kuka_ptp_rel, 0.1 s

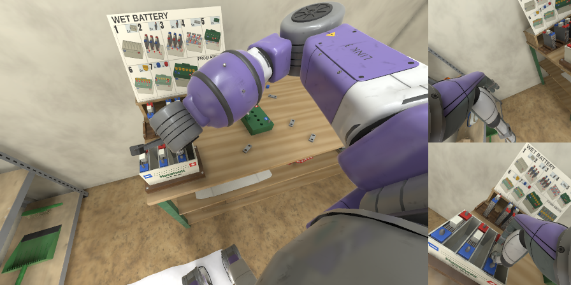R joints 111 32 -110 130 45 -88 114, 412 -60 984, 0 0 -100, 99 -16 0, 10, tips 16 29 124, 15 63 125, 6 45 63, -10 42 57. L joints 3 54 49 134 69 -98 15, 331 398 1095, 0 0 -100, -100 0 0, 96, tips 15 12 123, 21 -106 124, 4 -106 125, -13 -107 122. Torso joints 488. Base. Head -27 53. Camera 121 -34 1371, 53 -28 -80, -46 -89 0

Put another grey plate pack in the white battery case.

R: PTP_REL {A1 0.21, A2 0.07, A3 0.22, A4 0.12, A5 0.32, A6 -0.11, A7 -0.12}
R: GRIP(14.7)
